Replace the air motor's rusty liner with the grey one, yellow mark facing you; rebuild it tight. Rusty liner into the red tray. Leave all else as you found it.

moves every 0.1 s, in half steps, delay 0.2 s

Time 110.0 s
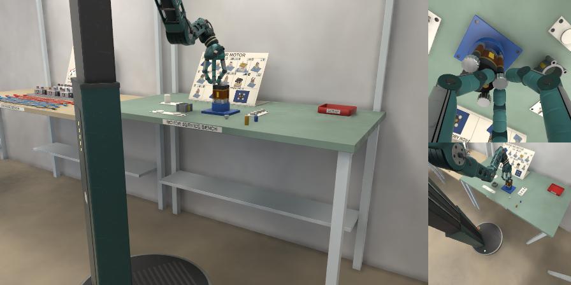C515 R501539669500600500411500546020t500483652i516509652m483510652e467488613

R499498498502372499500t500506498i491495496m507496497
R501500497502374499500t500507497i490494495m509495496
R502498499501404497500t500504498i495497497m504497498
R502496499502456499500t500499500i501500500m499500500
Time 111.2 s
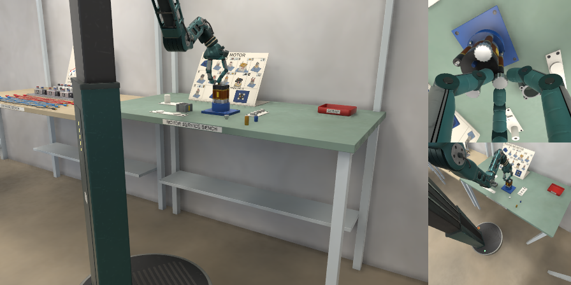C515 R501538669499600501400499508022t500481651i517510652m483510651e465493607

Rt500502501i497498501m503499501
R500500500500494500500t500501499i497498498m502499499
R500500500500466500500t500505497i493496495m506496496
R500502500500422500500t500508496i489494494m510494494
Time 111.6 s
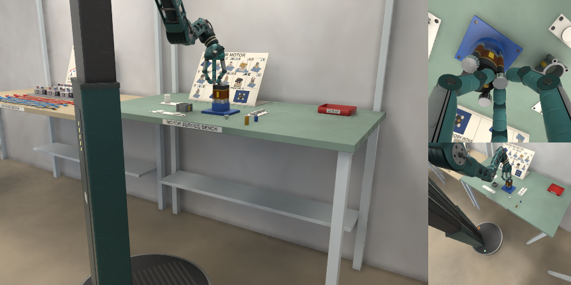C515 R501538669500600500413500549020t500483653i517510653m485509653e467487614

R500500500500388500500
R499498498500376500500
R501498497500374500500t500508496i488493493m510494494
R501500497500374500500t500510495i486492492m512493493
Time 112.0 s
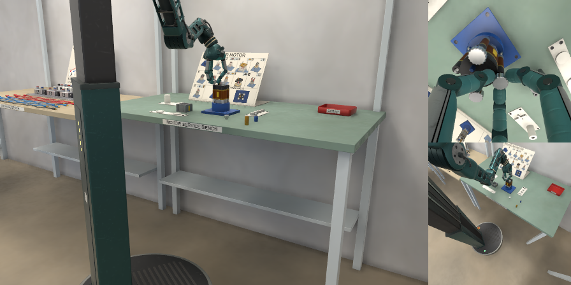C515 R501539669500600500401500515017t500484651i516509652m486508651e465493607

R502498499502400499500m513492493
R502498499504448499500
R502500499503484501500
hold
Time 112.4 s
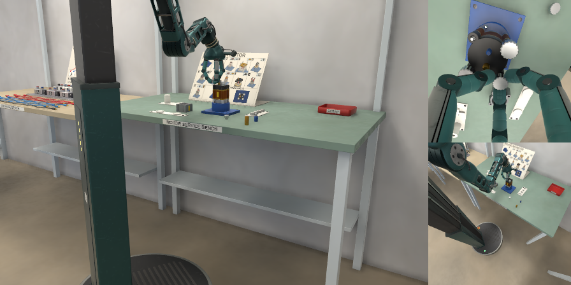C515 R501539669500600499429500429016t500484651i515509651m486508651e465499597

R502500499
Rt500508496i489493494m510494494
R502498499500504500500t500504498i494496497m505497497
R502496499500508500500t500501500i499500500m501500500
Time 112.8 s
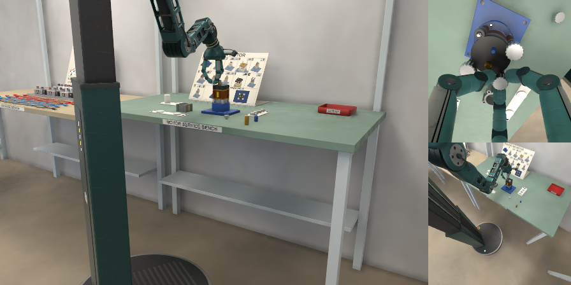C515 R501538669500600500435500424016t500484651i515509651m486508651e466499597

R499496498500536500500t500499500i501500500m499500500
R499498498498580501500t500498500i501501500
R498500501498614501500m499501500
R499500503499626498500
